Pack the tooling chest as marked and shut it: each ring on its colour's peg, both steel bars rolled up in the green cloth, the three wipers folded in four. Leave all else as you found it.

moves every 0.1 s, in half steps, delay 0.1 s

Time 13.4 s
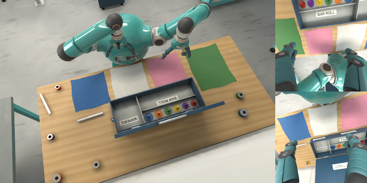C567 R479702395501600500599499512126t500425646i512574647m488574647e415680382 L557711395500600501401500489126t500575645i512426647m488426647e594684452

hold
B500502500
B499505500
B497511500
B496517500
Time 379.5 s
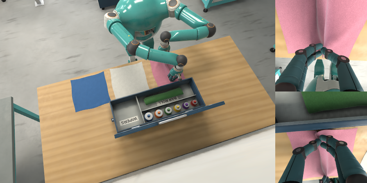C567 R567783397496600499404496473000t500492646i512504647m488505647e498723420 L551785444503600501404503473000t500507646i512496648m488496647e621730459

R506462501 L506462501e503470508
R508462502 L508462502
R508460502 L509462503
R509462503 L509462503
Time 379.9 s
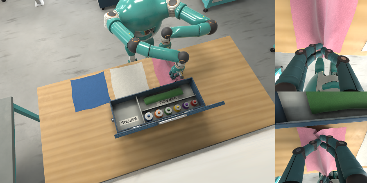C567 R568774398496600499404496473000t500492646i512504647m488505647e500719423 L552776445503600501404503473000t500507646i512496648m488496647e622724461

R509462503 L509462503
R511462502 L509462503
R511464502 L508462502
R510462501 L510464501
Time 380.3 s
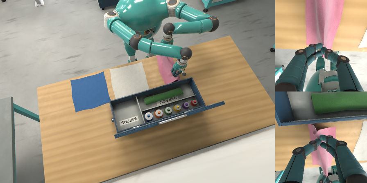C567 R570766398496600499404496473000t500492646i512504647m488505647e504716426 L554768445503600501404503473000t500507646i512496648m488496647e623720463

R508462502 L511462502
R509464503 L509464503
R509470503 L507470503
R506478501 L506478501
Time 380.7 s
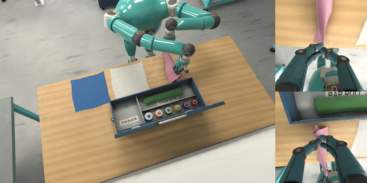C567 R572759399496600499404496473000t500492646i512504647m488505647e507714430 L556761446503600501404503473000t500507646i512496648m488496647e624717465

R503488501
hold
L500500500
hold
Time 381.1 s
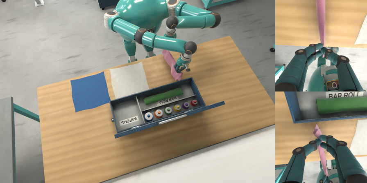C567 R573756399496600499404496473000t500492646i512504647m488505647e510713433 L556758446503600501404503473000t500507646i512496648m488496647e624716466

hold
hold
hold
hold
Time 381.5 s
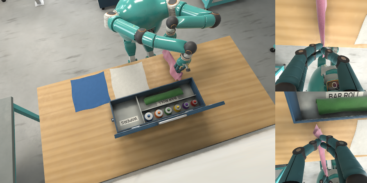C567 R573756399496600499404496473000t500492646i512504647m488505647e510713433 L556758446503600501404503473000t500507646i512496648m488496647e624716466

hold
hold
hold
hold
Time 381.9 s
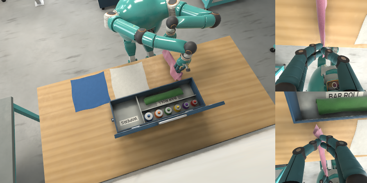C567 R573756399496600499404496473000t500492646i512504647m488505647e510713433 L556758446503600501404503473000t500507646i512496648m488496647e624716465

hold
hold
hold
hold
